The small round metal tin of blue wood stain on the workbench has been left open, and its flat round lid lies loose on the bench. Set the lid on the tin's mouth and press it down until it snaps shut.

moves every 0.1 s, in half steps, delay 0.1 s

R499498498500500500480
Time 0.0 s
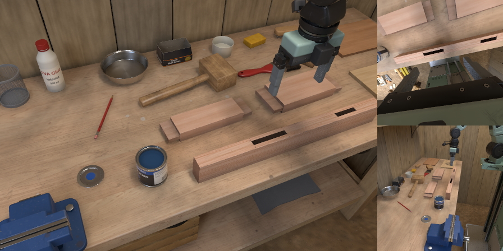C547 R563615385500600500592500540110e601494340

R485500495
R464502491
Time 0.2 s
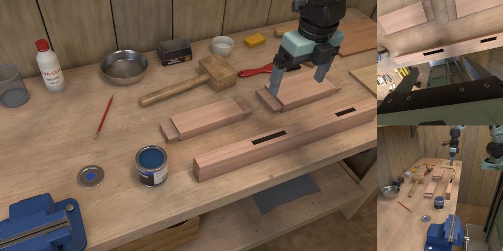C547 R563615385500600500592500540110e601494340

R437504484
R413506479
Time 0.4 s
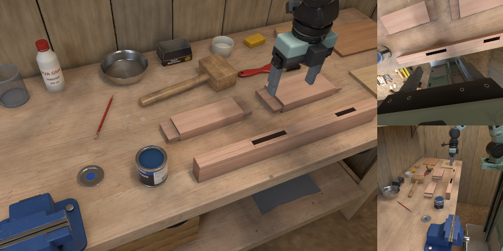C547 R559616384500600500592500540090e599495341

R398508477
R392508475
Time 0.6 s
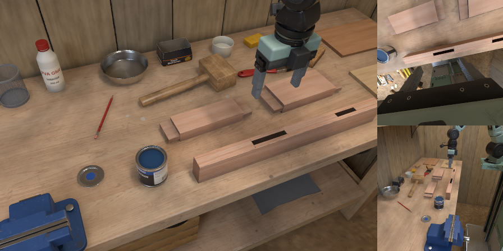C547 R549617382500600500592500540090e595496342

R392508475
R391508473
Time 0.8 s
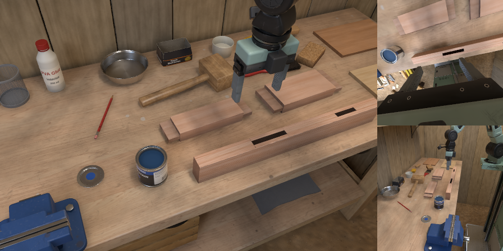C547 R541617381500600500592500540090e589499344

R392508475
R390508474
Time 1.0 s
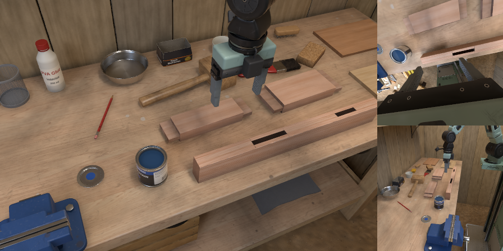C547 R527619378500600500592500540090e583501345

R390508474
R390508474
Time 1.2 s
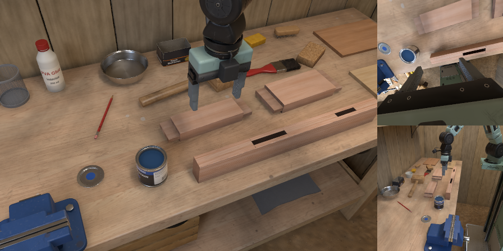C547 R516619375501600500592500540090e576505345

R390508474
R392508475
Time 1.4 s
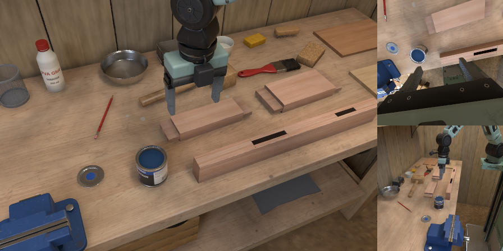C547 R505620373501600500592500540090e569509346

R391508473
R392510475
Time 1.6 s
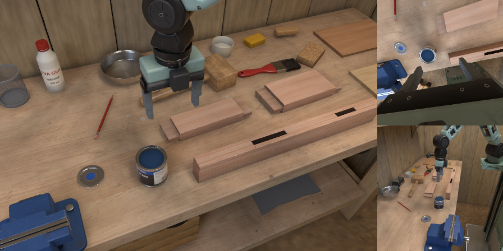C547 R494621370501600500592500540090e562514345

R390510474
R391508476
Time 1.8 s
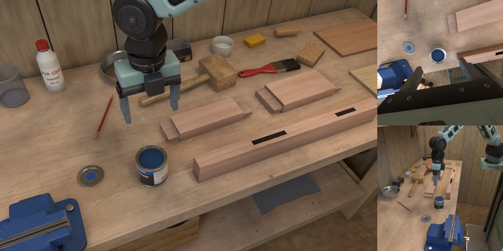C547 R483623368501600500592499540090e555520345

R390510474
R394516474
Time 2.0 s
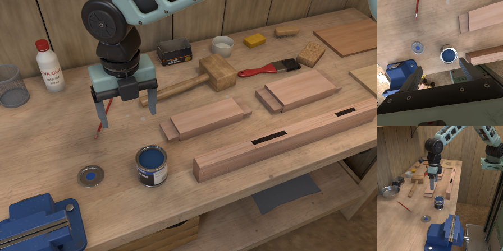C547 R474623366501600500592499540090e548527344

R400532476
R409552479
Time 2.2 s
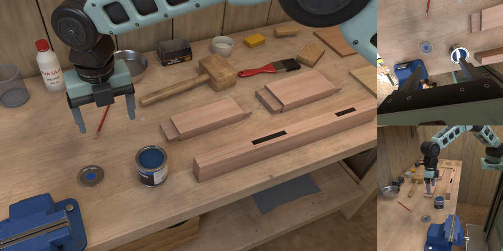C547 R461625363501600500592499540090e541537343

R431574485
R452594489
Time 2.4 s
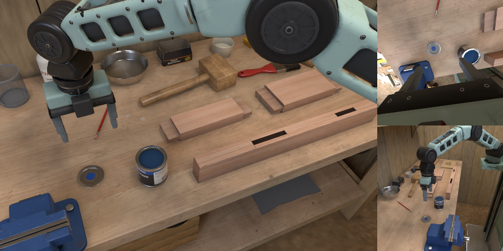C547 R452631361501600500592499540090e534549342

R474600495
R490600499
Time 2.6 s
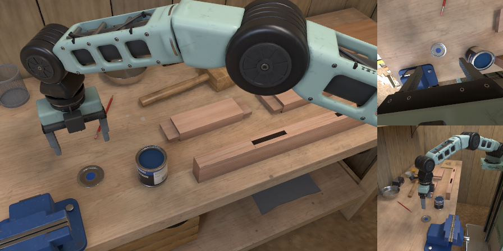C547 R448642360501600500592499540090e529561341

R497582499
R502562499
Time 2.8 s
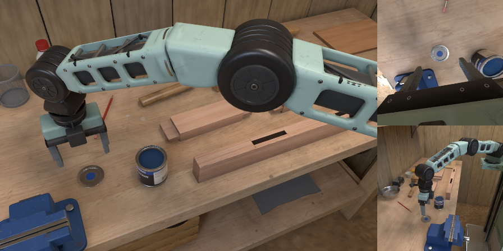C547 R447652360501600500592499540090e528569341

R500532500
R502514499
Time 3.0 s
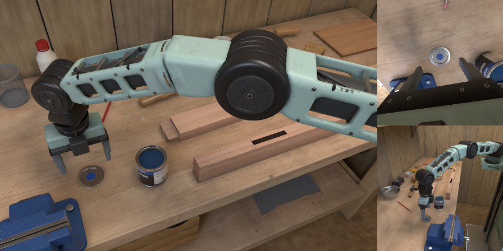C547 R447657360500600500592500540090e527574342

hold
hold
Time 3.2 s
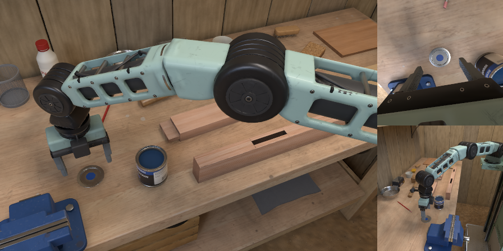C547 R447658360500600500592500540090e527575342

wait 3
R503496498
hold
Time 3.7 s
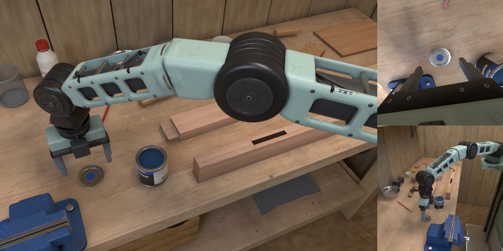C547 R447658360500600500592500540090e527575342

hold
hold
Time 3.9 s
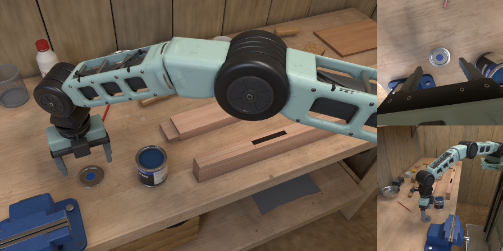C547 R448658360500600500592500540090e527574342

R500520500
R500542500
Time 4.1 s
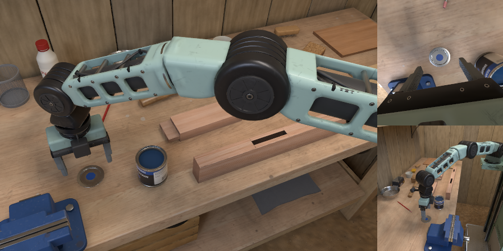C547 R448658360500600500592500540090e527574342

R500550500
R500540500
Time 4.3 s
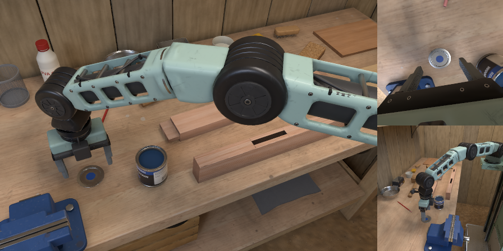C547 R447660360500600500592500540090e527578342

R500532500
R500524500
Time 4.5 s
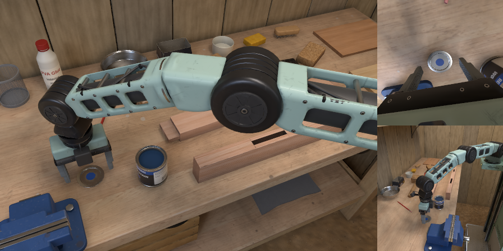C547 R447666360500600500592500540090e526582342

R500512500
hold
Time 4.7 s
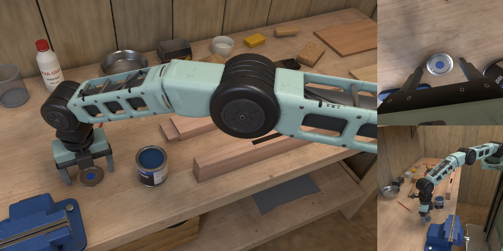C547 R447669361500600500592500540090e526585342

hold
R502500499500500500460
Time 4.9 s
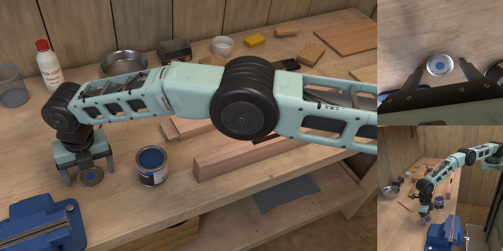C547 R447670361500600500592500540090e526585342

R502500499500500500460
R502500499500500500460
hold
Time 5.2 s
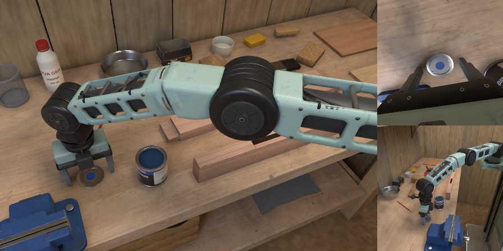C547 R447670361500600500592500540090e526585342

R501500497500500500490
R501500497500500500490
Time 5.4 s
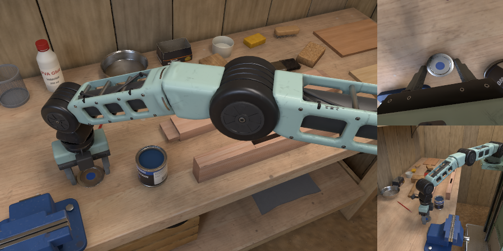C547 R447670361500600500592500540069e526585342

R501500497500500500490
hold
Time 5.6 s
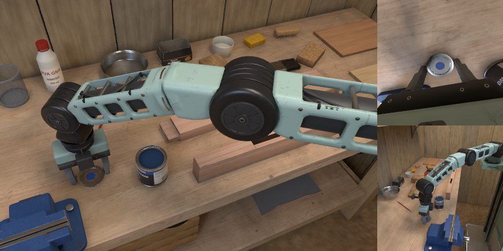C547 R447670361500600500592500540069e526585342

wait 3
R502478499
R501454497
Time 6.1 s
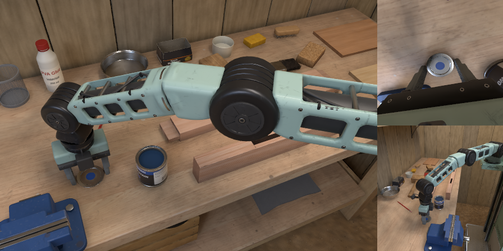C547 R447670361500600500592500540069e526585342

R499424498
R503412498
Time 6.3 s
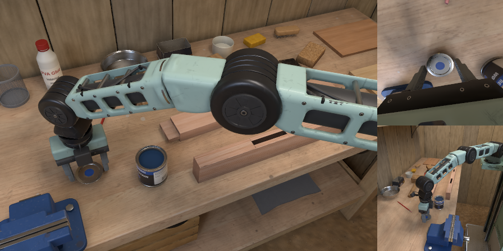C547 R447664361500600500592500540069e526582342

R512404500
R525406499
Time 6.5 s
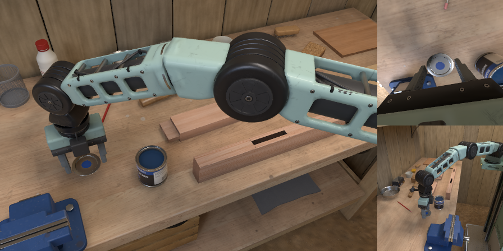C547 R447655361500600500592500540069e527575342

R548416502
R571434502
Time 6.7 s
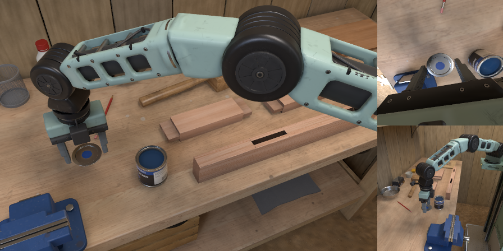C547 R449648361500600500592500540069e529565342

R591458504
R599478502
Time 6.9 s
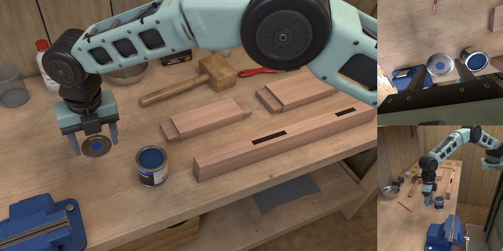C547 R458640361500600500592500540069e533551342

R599494502
R592498502
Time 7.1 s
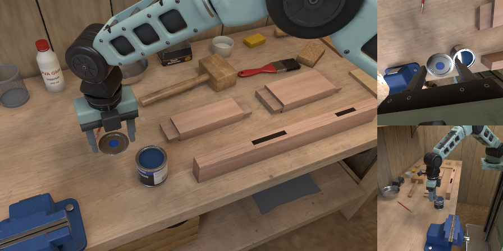C547 R468639362500600500592500540069e539540343

R571498502
R549498501
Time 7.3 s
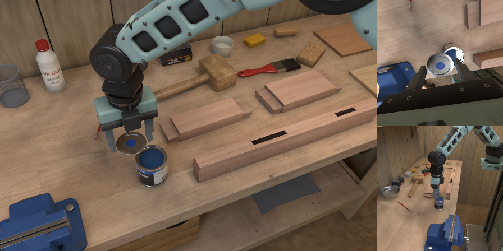C547 R476639362500600500592500540069e543533343

hold
R509498499
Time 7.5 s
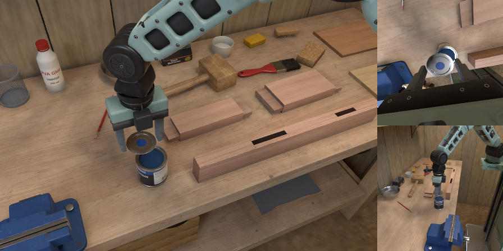C547 R481639362500600500592500540069e546529344

hold
hold
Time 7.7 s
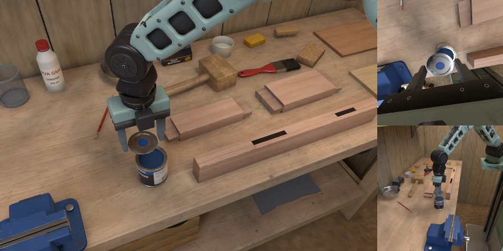C547 R481639362500600500592500540069e546529344

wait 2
R501500497
R500500496
hold
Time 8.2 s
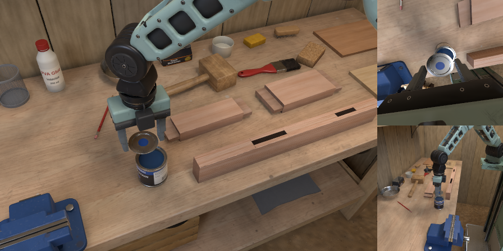C547 R481639362500600500592500540069e547529344

hold
hold
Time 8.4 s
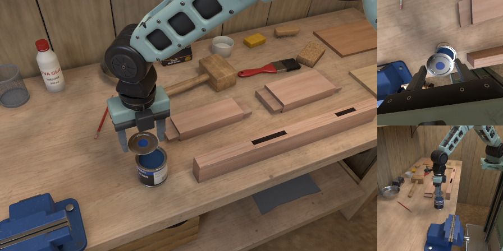C547 R481639362500600500592500540069e546529343

R510514501
R518530503
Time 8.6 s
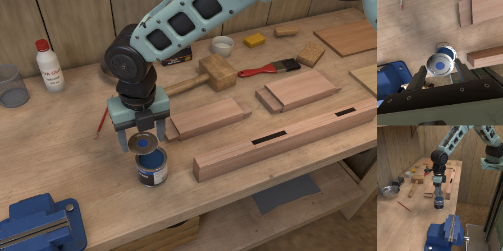C547 R481639362500600500592500540069e546529343

R520542502
R516542500501500502500
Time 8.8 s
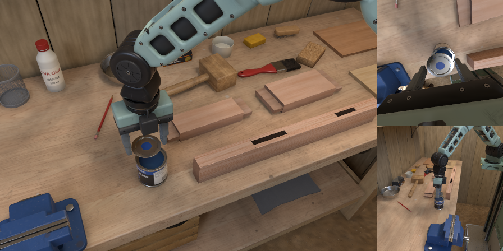C547 R483643363500600500592500540069e546529344

R509536499
R506530499
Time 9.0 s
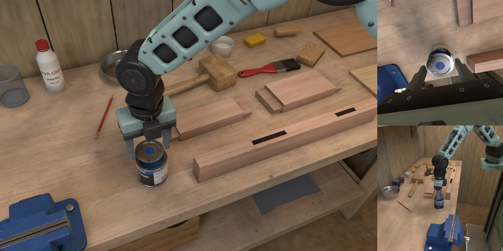C547 R484646363500600500592500540069e545531345

R502522499
R499516498
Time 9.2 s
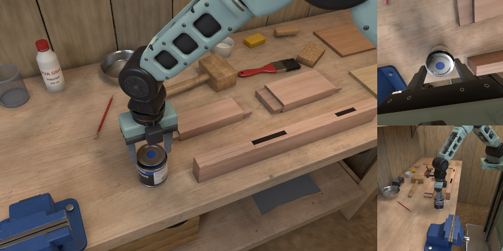C547 R485650363500600500592500540069e544532345

R499508498
hold
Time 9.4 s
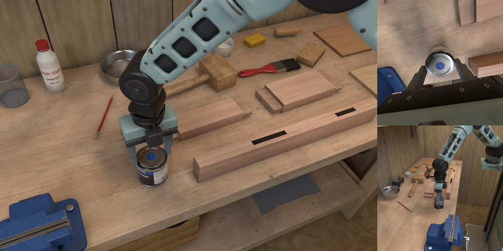C547 R484652363500600500592500540069e544533345

hold
R502502499500500500512
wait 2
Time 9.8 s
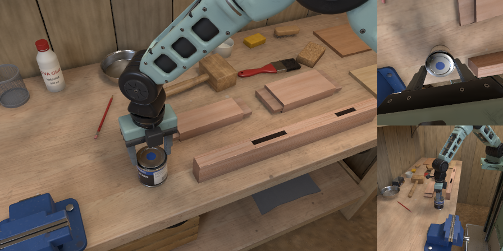C547 R484652363500600500592500540069e543534345

hold
hold
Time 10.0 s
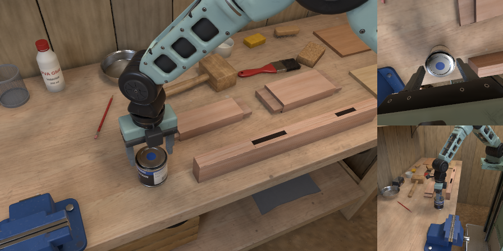C547 R485652363500600500592500540078e543534345

R501498497
R501492497
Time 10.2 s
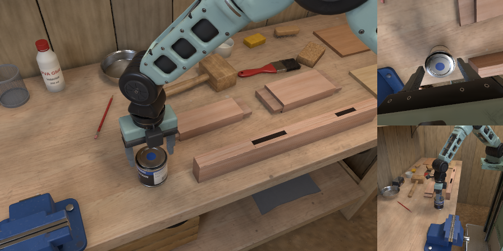C547 R485652363500600500592500540081e543534345

R501478497
R499476498501500502460
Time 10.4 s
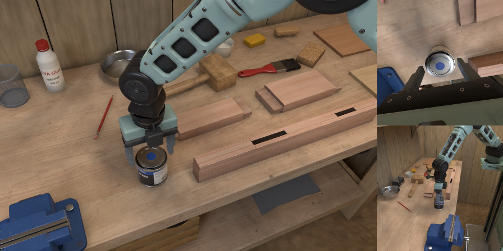C547 R485651363500600500592500540081e543534345

R499484498501500502460
R502494499500500500460
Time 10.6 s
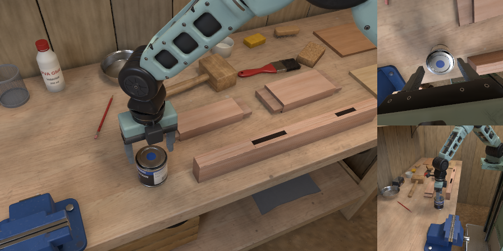C547 R484649363499600500592500540081e544532345

R502498499
R502498499500500500460
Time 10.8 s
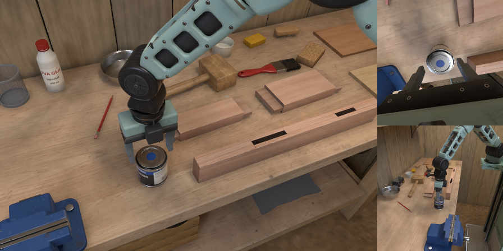C547 R485649363500600500592500540063e545532345

R501500497500500500490
hold
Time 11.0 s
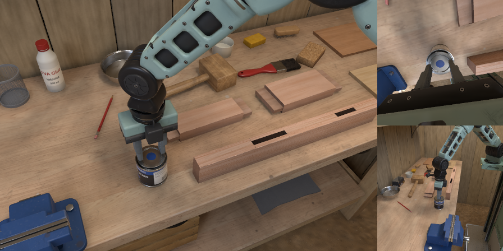C547 R485649363500600500592500540041e545532345

hold
R500502500
